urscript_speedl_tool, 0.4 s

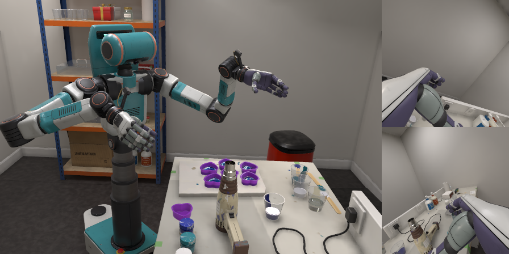R -115 402 964, 85 53 -2, 7 -14 -99, 93, tips 15 -10 122, 21 103 119, 4 105 123, -13 105 119, -28 101 98. L 295 283 1149, 14 33 -93, -99 2 -15, 93, tips 15 10 122, 21 -103 119, 4 -105 123, -13 -106 119, -28 -102 98. Camera 1505, 1 35 94, 100 -2 0

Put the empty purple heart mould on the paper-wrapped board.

speedl(in_tool([-0.147, -0.019, 0.169, 0.30, -0.45, -0.21]), a=5) # right
rq_move(0) # right
set_thumb([0.000, 0.000, 0.000]) # right
set_index([0.000, 0.000, 0.000]) # right
set_middle([0.000, 0.000, 0.000]) # right
set_ring([0.000, 0.000, 0.000]) # right
set_little([0.000, 0.000, 0.000]) # right
speedl(in_tool([-0.166, 0.006, 0.155, -0.10, -0.22, 0.04]), a=5) # left
rq_move(0) # left
set_thumb([0.000, 0.000, 0.000]) # left
set_index([0.000, 0.000, 0.000]) # left
set_middle([0.000, 0.000, 0.000]) # left
set_ring([0.000, 0.000, 0.000]) # left
set_little([0.000, 0.000, 0.000]) # left
